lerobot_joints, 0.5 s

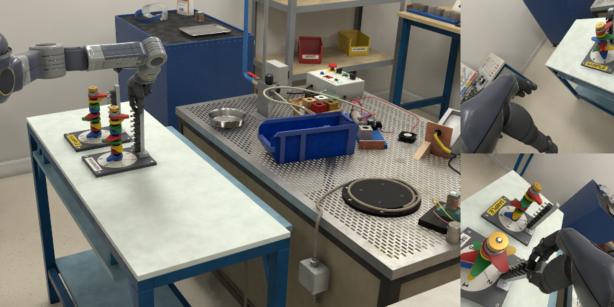R joints 18 83 85 46 -44 -88 -90, 583 -502 173, 0 0 -100, 91 42 0, 14, tips 15 30 124, 24 59 125, 4 59 125, -10 43 56, -22 42 51. L joints 7 106 -81 89 -111 94 -100, 492 -50 342, 0 0 -100, -100 0 0, 96, tips 15 12 123, 21 -106 124, 4 -106 125, -13 -107 122, -28 -104 102. Torso joints 646. Base. Camera -1335 -691 886, 91 -5 -41, -5 -100 2
{"right_j1.pos": 18.2, "right_j2.pos": 82.5, "right_j3.pos": 85.1, "right_j4.pos": 45.9, "right_j5.pos": -44.2, "right_j6.pos": -87.8, "right_j7.pos": -90.3, "right_grip.pos": 14, "right_thumb_x.pos": 15.4, "right_thumb_y.pos": 30.3, "right_thumb_z.pos": 124.0, "right_index_x.pos": 24.0, "right_index_y.pos": 59.4, "right_index_z.pos": 125.0, "right_middle_x.pos": 4.5, "right_middle_y.pos": 58.7, "right_middle_z.pos": 125.0, "right_ring_x.pos": -9.9, "right_ring_y.pos": 43.1, "right_ring_z.pos": 56.1, "right_little_x.pos": -21.9, "right_little_y.pos": 41.9, "right_little_z.pos": 50.6, "left_j1.pos": 6.7, "left_j2.pos": 105.6, "left_j3.pos": -80.6, "left_j4.pos": 88.8, "left_j5.pos": -111.4, "left_j6.pos": 94.3, "left_j7.pos": -99.8, "left_grip.pos": 100, "left_thumb_x.pos": 15.0, "left_thumb_y.pos": 12.0, "left_thumb_z.pos": 123.1, "left_index_x.pos": 21.1, "left_index_y.pos": -105.6, "left_index_z.pos": 124.2, "left_middle_x.pos": 3.9, "left_middle_y.pos": -106.2, "left_middle_z.pos": 125.3, "left_ring_x.pos": -12.6, "left_ring_y.pos": -106.9, "left_ring_z.pos": 121.5, "left_little_x.pos": -28.2, "left_little_y.pos": -104.4, "left_little_z.pos": 102.2, "t1.pos": 646.0, "forward.pos": 0.0, "left.pos": 0.0, "turn_left.pos": 0.0}

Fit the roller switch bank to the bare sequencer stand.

{"right_j1.pos": 18.4, "right_j2.pos": 81.9, "right_j3.pos": 85.2, "right_j4.pos": 45.5, "right_j5.pos": -43.8, "right_j6.pos": -87.2, "right_j7.pos": -90.5, "right_grip.pos": 0, "right_thumb_x.pos": 15.4, "right_thumb_y.pos": 37.2, "right_thumb_z.pos": 122.0, "right_index_x.pos": 23.0, "right_index_y.pos": 56.2, "right_index_z.pos": 123.9, "right_middle_x.pos": 4.5, "right_middle_y.pos": 55.5, "right_middle_z.pos": 122.9, "right_ring_x.pos": -10.1, "right_ring_y.pos": 42.5, "right_ring_z.pos": 55.9, "right_little_x.pos": -21.4, "right_little_y.pos": 41.5, "right_little_z.pos": 50.9, "left_j1.pos": 6.6, "left_j2.pos": 105.5, "left_j3.pos": -80.7, "left_j4.pos": 88.6, "left_j5.pos": -111.4, "left_j6.pos": 94.3, "left_j7.pos": -99.9, "left_grip.pos": 100, "left_thumb_x.pos": 15.0, "left_thumb_y.pos": 12.0, "left_thumb_z.pos": 123.1, "left_index_x.pos": 21.1, "left_index_y.pos": -105.6, "left_index_z.pos": 124.2, "left_middle_x.pos": 3.9, "left_middle_y.pos": -106.2, "left_middle_z.pos": 125.3, "left_ring_x.pos": -12.6, "left_ring_y.pos": -106.9, "left_ring_z.pos": 121.5, "left_little_x.pos": -28.2, "left_little_y.pos": -104.4, "left_little_z.pos": 102.2, "t1.pos": 646.0, "forward.pos": 0.1, "left.pos": 0.1, "turn_left.pos": 0.0}
